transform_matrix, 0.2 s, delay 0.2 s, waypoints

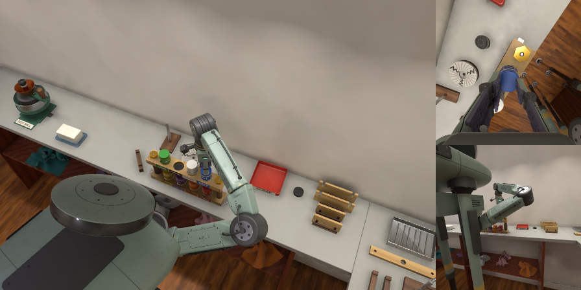R 556 43 206, 0 0 -100, -72 -70 0, 27. Base. Camera -24 -518 1405, 46 39 -80, 64 -77 -1
matrix: 0.698 -0.716 0.003 0.556 -0.716 -0.698 0.000 0.043 0.003 -0.002 -1.000 0.206; gripper: 0.027
base: 0.000 0.000 0.000

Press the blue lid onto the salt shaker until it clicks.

matrix: 0.698 -0.716 0.005 0.556 -0.716 -0.698 -0.001 0.043 0.004 -0.003 -1.000 0.196; gripper: 0.026
